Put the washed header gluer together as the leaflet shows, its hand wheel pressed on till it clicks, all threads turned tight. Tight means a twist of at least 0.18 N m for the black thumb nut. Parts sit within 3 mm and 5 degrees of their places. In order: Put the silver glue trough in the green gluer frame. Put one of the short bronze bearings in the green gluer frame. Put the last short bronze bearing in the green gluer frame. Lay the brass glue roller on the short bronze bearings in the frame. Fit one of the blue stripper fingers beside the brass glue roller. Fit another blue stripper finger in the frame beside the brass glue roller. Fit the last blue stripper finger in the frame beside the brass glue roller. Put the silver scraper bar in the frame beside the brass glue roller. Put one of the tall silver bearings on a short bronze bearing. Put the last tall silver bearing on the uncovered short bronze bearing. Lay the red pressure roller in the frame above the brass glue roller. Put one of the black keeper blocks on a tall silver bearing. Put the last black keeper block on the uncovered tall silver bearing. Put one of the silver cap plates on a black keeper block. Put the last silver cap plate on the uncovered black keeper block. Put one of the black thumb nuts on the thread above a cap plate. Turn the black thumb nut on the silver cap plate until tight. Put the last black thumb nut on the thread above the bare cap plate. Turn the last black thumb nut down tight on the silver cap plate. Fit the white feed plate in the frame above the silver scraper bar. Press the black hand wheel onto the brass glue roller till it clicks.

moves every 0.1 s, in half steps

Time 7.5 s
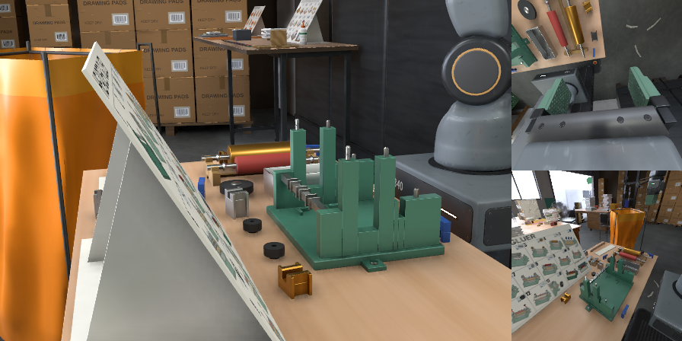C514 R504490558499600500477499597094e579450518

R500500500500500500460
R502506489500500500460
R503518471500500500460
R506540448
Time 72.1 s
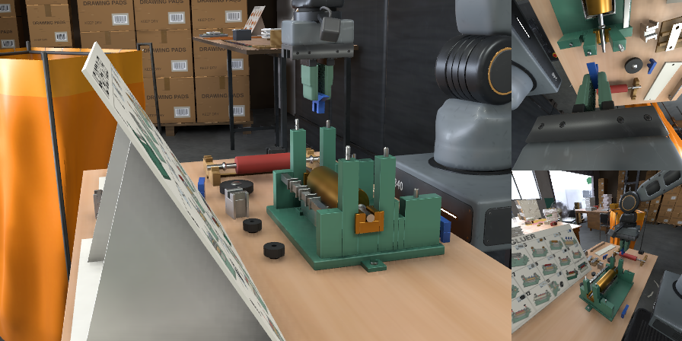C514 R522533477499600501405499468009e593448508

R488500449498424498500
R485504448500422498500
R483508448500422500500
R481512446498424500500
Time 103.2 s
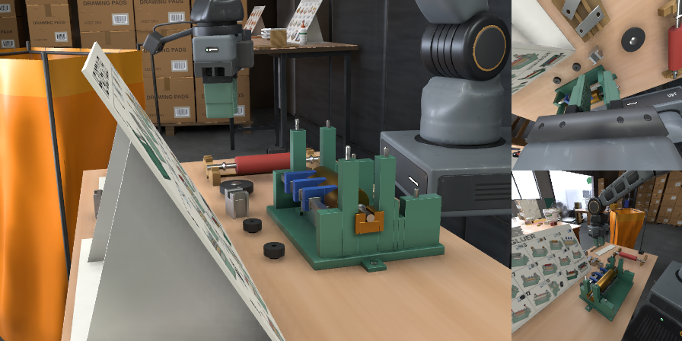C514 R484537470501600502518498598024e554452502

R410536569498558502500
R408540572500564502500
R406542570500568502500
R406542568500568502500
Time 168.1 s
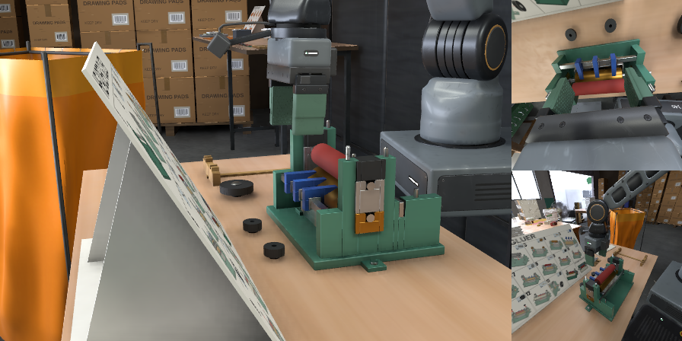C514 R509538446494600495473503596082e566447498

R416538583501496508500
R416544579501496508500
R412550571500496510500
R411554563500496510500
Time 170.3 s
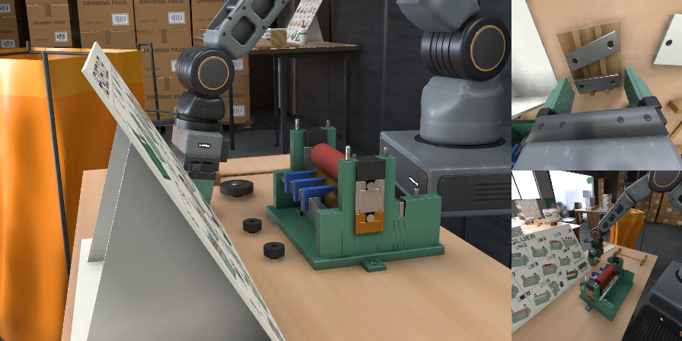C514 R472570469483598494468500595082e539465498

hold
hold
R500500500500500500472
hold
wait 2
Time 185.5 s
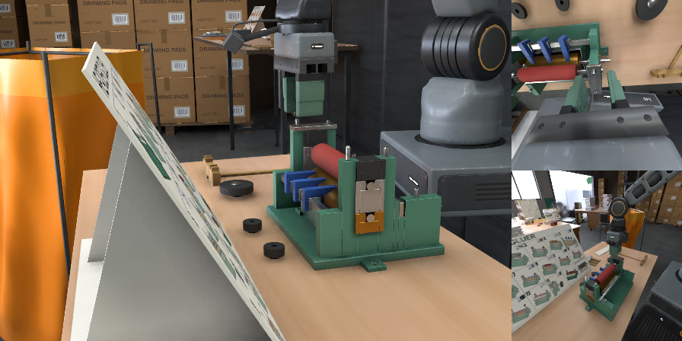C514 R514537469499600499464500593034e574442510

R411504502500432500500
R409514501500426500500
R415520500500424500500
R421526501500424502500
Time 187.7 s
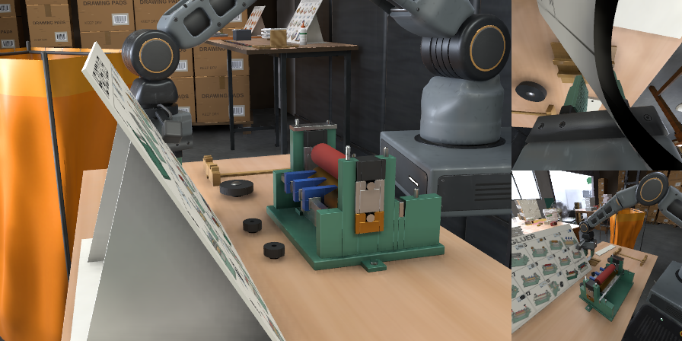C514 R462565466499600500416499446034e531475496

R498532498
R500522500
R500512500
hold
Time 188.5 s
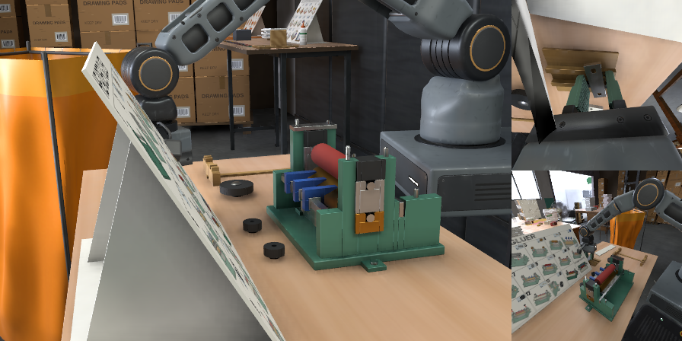C514 R461570466499600500416500446024e529478495

hold
hold
hold
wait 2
R502484500500502500500
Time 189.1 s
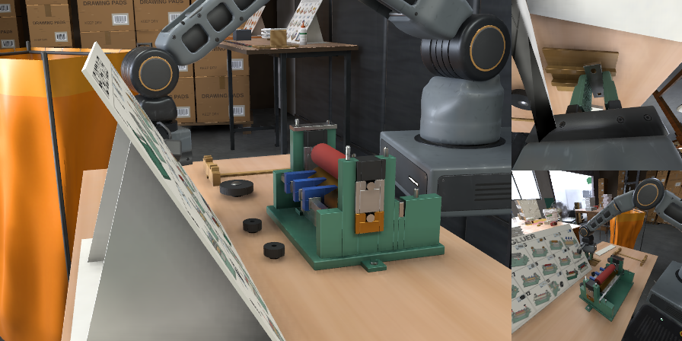C514 R461570466499600500415500447021e529478495

R508466501500506500500
R526446498500518500500
R546436495500532500500
R566426481500546500500
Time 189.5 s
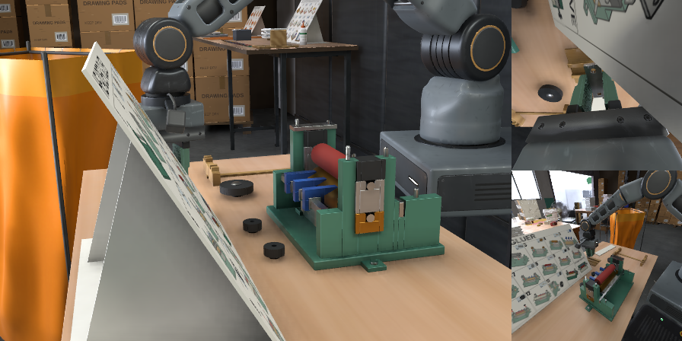C514 R468558466499600500408499462021e535470496

R578422471500558500500
R586426458500568498500
R589434451500574498500
R588444443500576498500
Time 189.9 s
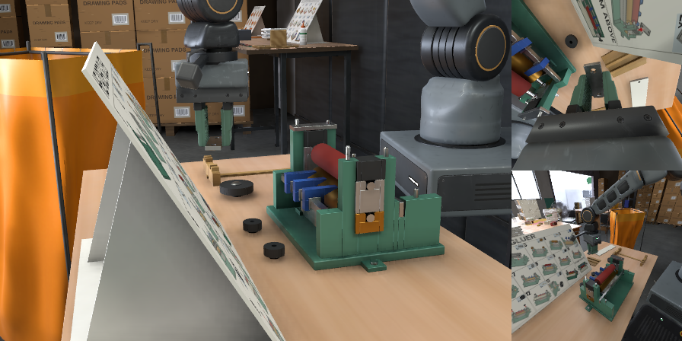C514 R486543457499600500401499511021e549457496

R585450440500576498500
R585456438500576498500
R585462436500576500500
R588466429500576500500
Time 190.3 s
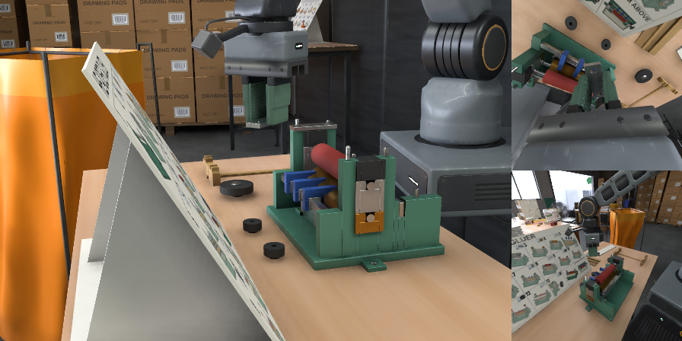C514 R505534444499600500421499562021e561450495

R589470425500576498500
R591478422500572498500
R589488423500566500500
R578500431500554500500
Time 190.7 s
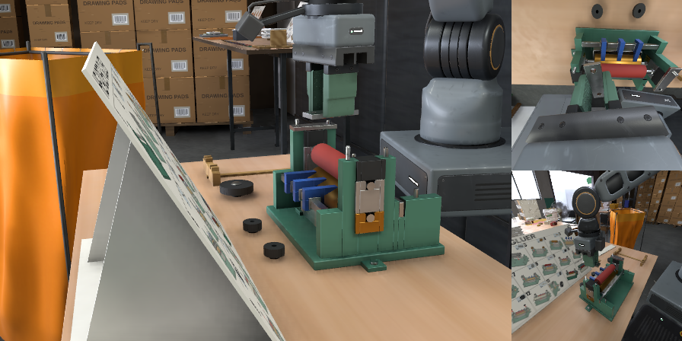C514 R524531428499600500461499592021e569449492

R564514443498542500500
R539526463498526500500
R517530483500514500500
R503520495
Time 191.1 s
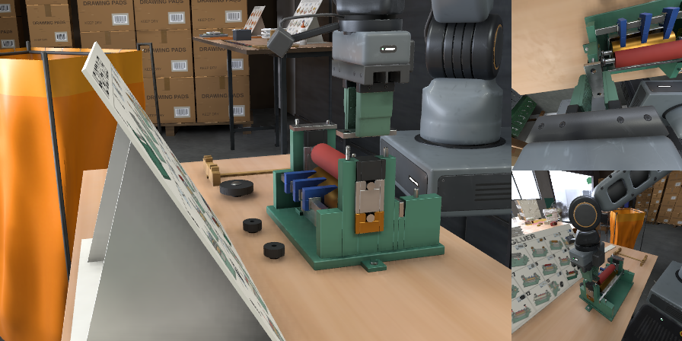C514 R531536421499600500477500597021e571450487

hold
R502500500
hold
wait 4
R500500500500500498500
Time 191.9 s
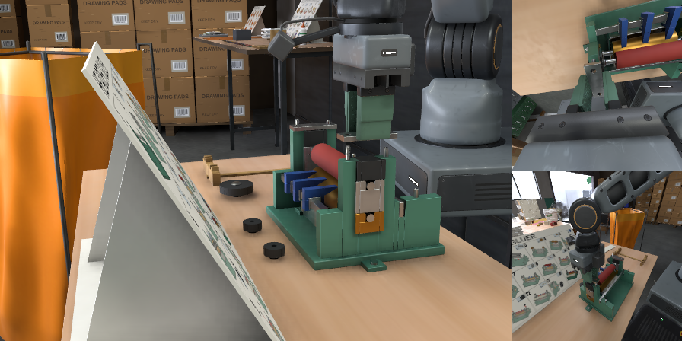C514 R531536421499600500477500597021e571451487

R500502502
R500504502498500498500
R502506500
R500506500
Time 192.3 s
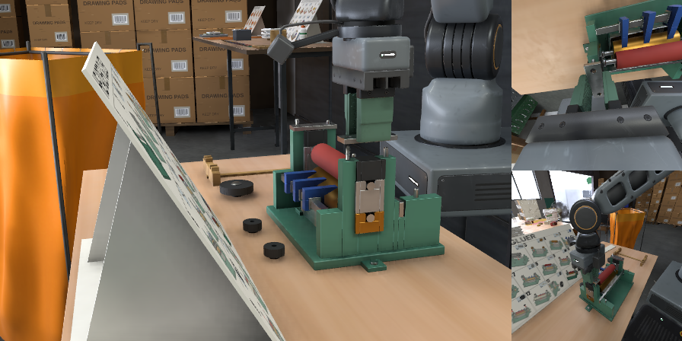C514 R531537421500600499477501597021e571451487

R500506500
R500504500
R500506500
R500506500
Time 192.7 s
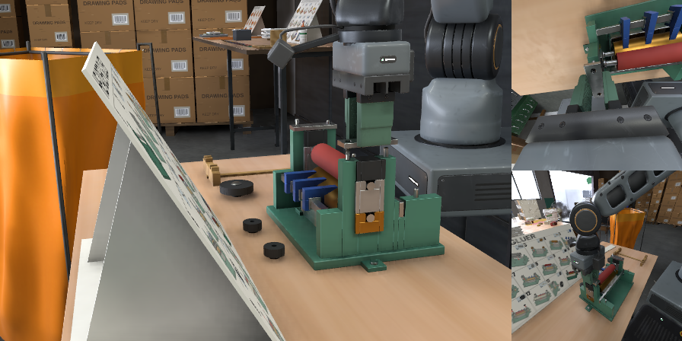C514 R531538421500600499477501597021e570451487

R500508502
R500508500
R500510500
R500512500
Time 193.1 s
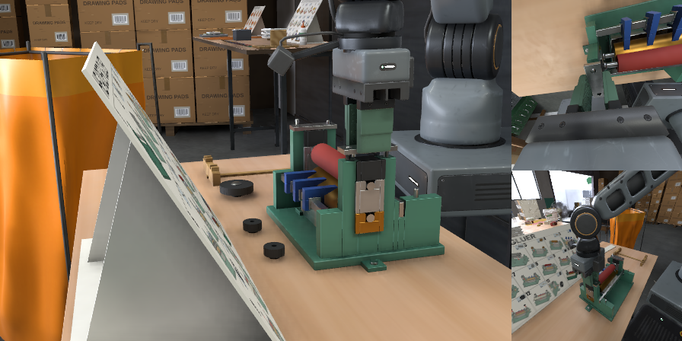C514 R531540421500600499477501597021e570451486

R500510500
R500508500
hold
R500500502
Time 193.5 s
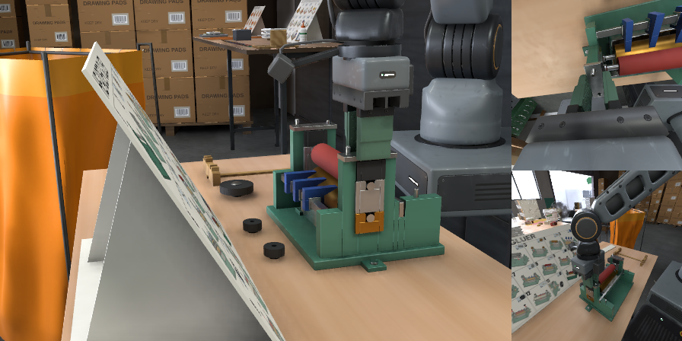C514 R531542421500600499477501597021e570452485

hold
hold
R500500500500500500510
R500500500500500500509
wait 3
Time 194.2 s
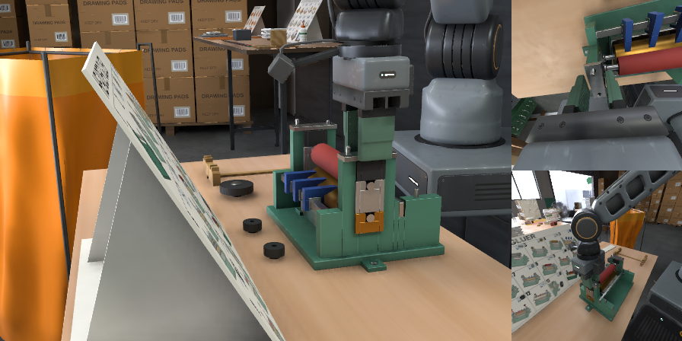C514 R531542421500600499477501597030e570452485

hold
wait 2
R496486501502502500514
R488472498502506500500
R463472496504522501500
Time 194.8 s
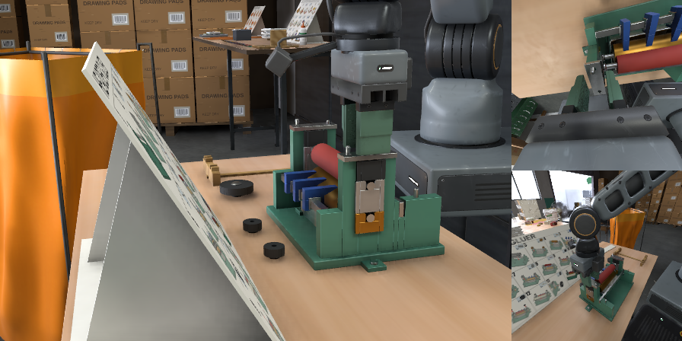C514 R530539421500600500479500598030e570452486

R439480496506540501500
R421494501508558499500
R418506509510568498500
R428526516512570498500
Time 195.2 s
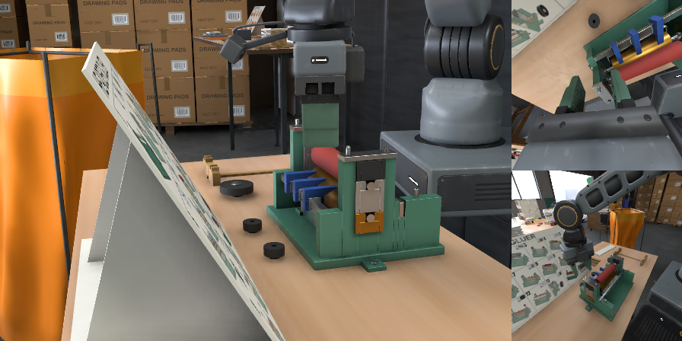C514 R515537421502600505518495598044e562457482

R440544518512570498500
R456560517512572496500
R470570515509572494500
R484578511507568493500
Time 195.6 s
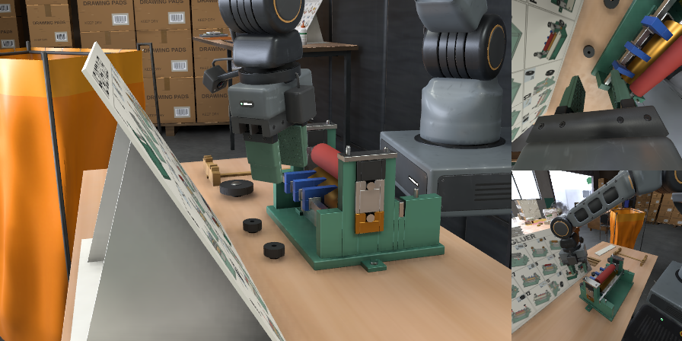C514 R505549425510599511564486575044e552466477

R491580508507562493500
R495568505505546495500
R498548502502530498500
R500524502500514498500
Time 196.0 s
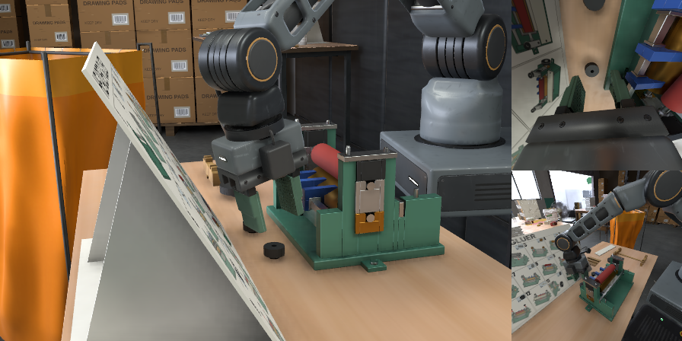C514 R503563426517598509586480548044e546474475

R502508500
R500500500500500500500
hold
hold
R500500500
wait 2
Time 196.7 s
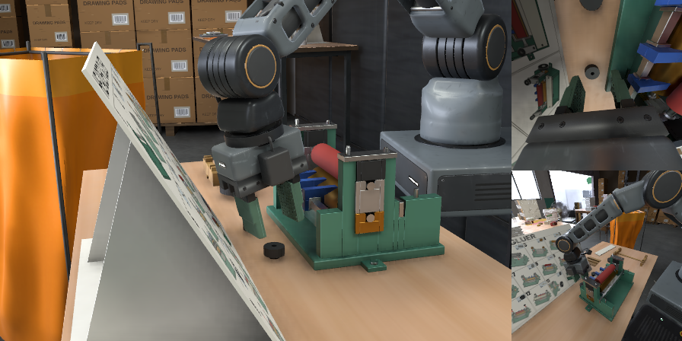C514 R504564426518598509586480546044e546474474

R500512500
R500522498
R500532498
R500532498
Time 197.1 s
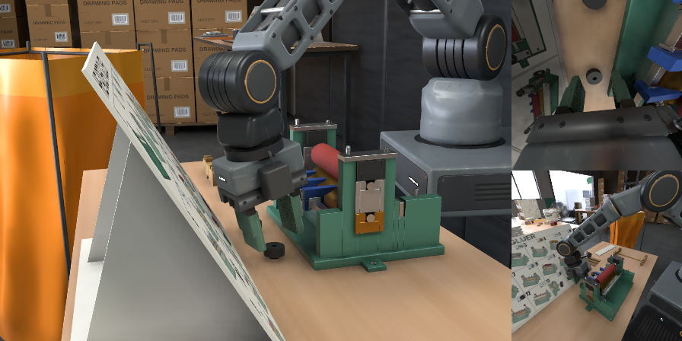C514 R503569425518598509586480546044e545477473

R500526500
R500516500
R500508500
hold
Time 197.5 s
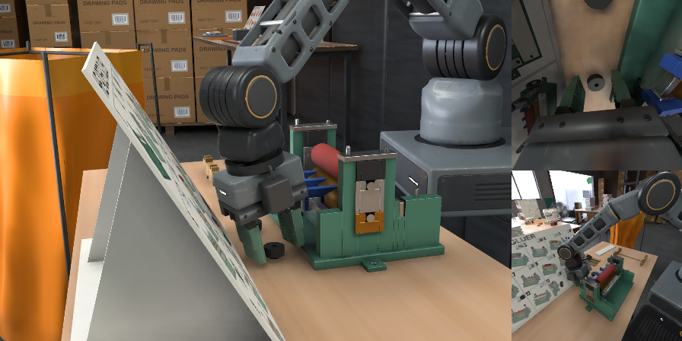C514 R503572425518598509586480546044e544479472

hold
R500500500500500500470
hold
hold
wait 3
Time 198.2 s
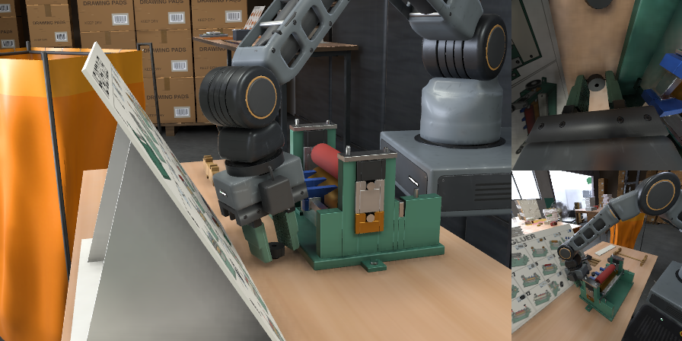C514 R503572425518598509586480546026e544479472

hold
hold
hold
hold
R500482500498492502500
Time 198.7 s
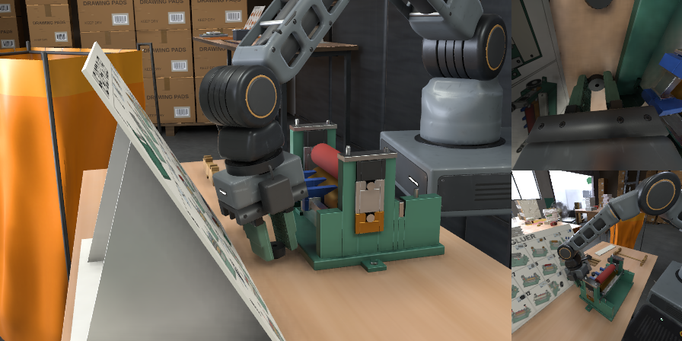C514 R503572425518598509586480547024e544479472

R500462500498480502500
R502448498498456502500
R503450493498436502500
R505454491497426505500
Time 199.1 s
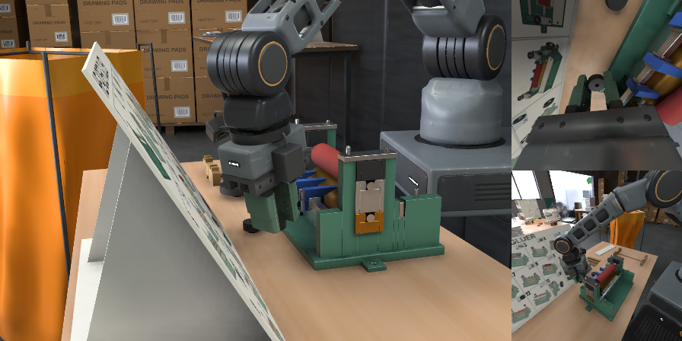C514 R504562424512599513564483574024e548474473

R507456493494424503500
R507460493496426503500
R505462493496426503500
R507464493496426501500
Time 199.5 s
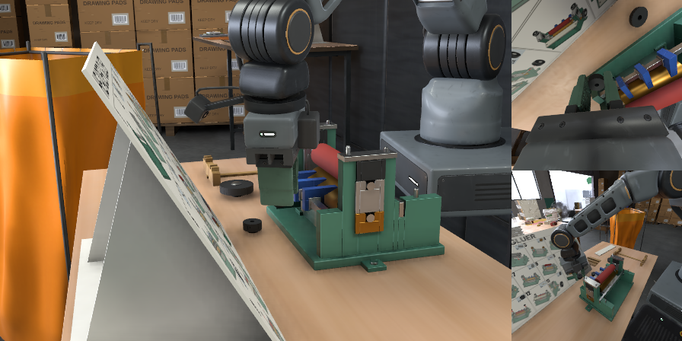C514 R505554423502599513516487598024e552468475

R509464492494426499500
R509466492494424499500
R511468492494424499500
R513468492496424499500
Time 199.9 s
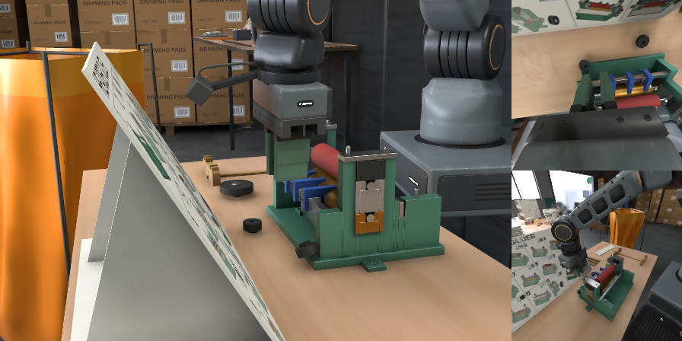C514 R508546421496600508462491592014e557463477

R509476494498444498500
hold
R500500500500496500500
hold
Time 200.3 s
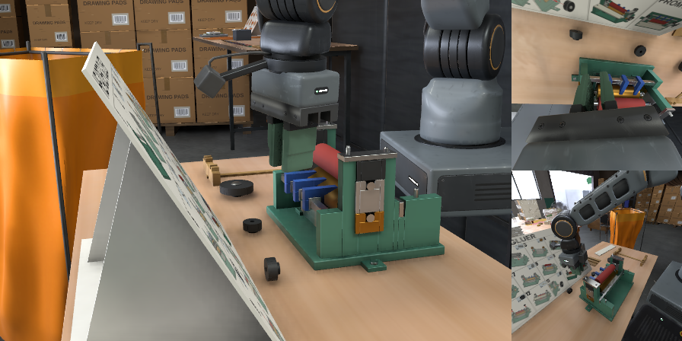C514 R508544421495600507446491584014e558461478

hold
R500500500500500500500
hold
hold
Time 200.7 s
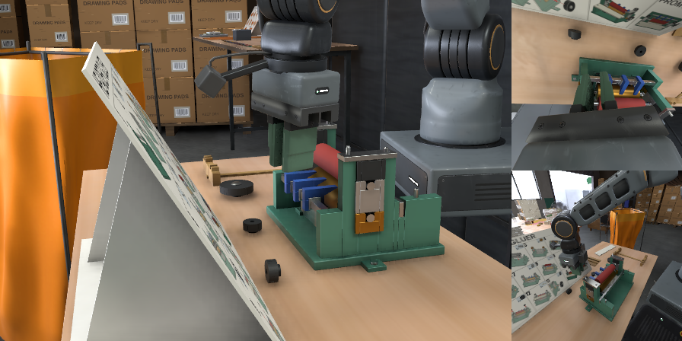C514 R508544421495600507446491583014e558461478

hold
hold
R488508490500478500486
R478516477502454502500
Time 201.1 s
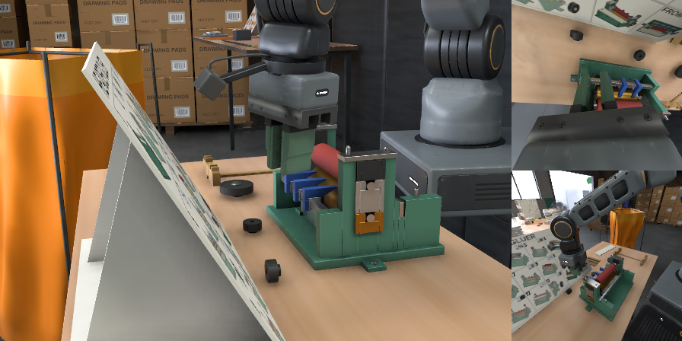C514 R507545419494600507437491577014e558462478

R473526470503438504500
R475532470503430506500
R475536474503426506500
R475538474501424506500
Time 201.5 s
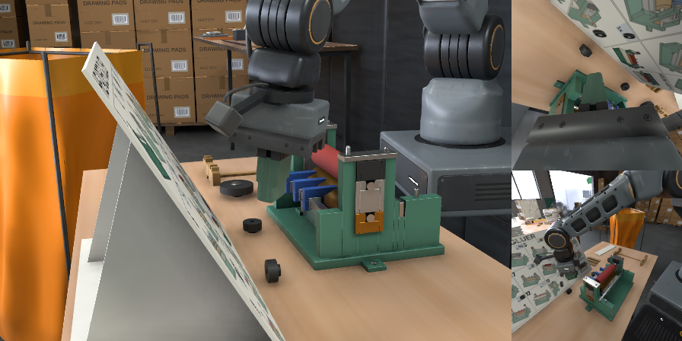C514 R502552413487599505408486536000e555468473

R477540473499424506500
R480542475499428504500
R483542481501440504500
R488538486501456504500
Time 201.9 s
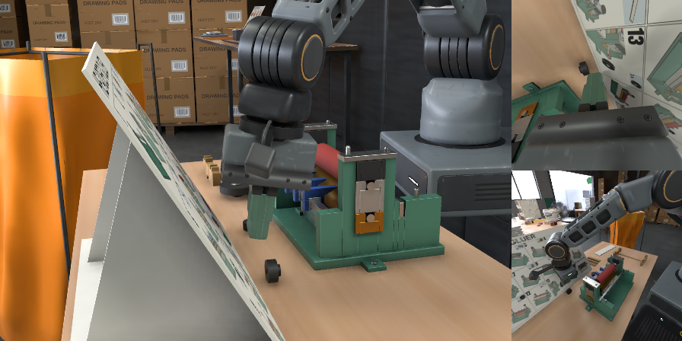C514 R498561408483599498402483489000e552474470

R495522493498476502500
R498508498
hold
hold
hold
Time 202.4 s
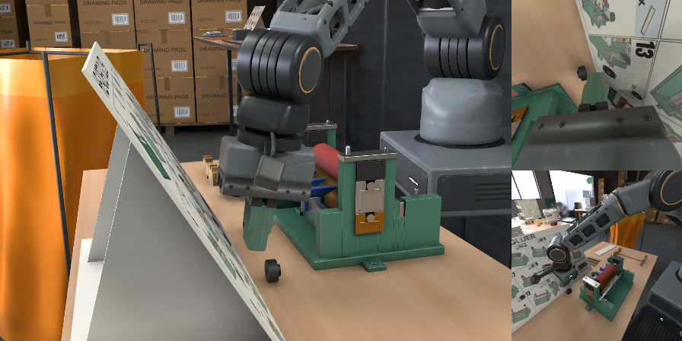C514 R497563407483598496403482483000e551475469

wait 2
R500510500
R500522500502500500500
R500526500
R502520500
